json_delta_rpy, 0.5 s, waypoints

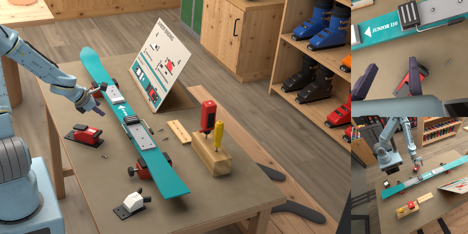R 424 307 133, 67 -2 -74, -5 -100 -2, 63. Base. Camera 38 -1106 1069, 37 75 -55, 91 -41 5

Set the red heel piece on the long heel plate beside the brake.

{"arm": {"position": {"x": -54.3, "y": 7.6, "z": 0.4}, "rotation": {"roll": -0.3, "pitch": 3.1, "yaw": -33.2}}, "base": {"forward": 0.0, "left": 0.2, "turn_left": 0.0}}
